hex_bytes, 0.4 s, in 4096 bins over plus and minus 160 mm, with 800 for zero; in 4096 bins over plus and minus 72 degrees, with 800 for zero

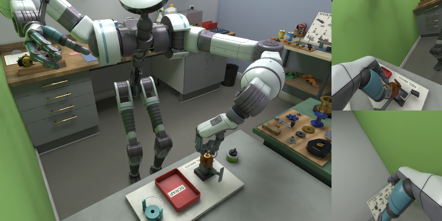R -262 217 623, 88 39 -26, -20 -19 -96, 119, tips 21 -14 152, 30 130 154, 6 130 155. L 153 597 647, 1 100 -1, 100 0 9, 3, tips 21 -41 153, 24 -75 155, 9 -54 93. Base. Camera 735, 0 54 84, 100 0 0

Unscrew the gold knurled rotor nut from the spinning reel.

8008008008008008000008008008008008008008008008008117E97F9805804D32F7B800800800800800800800800800800800800
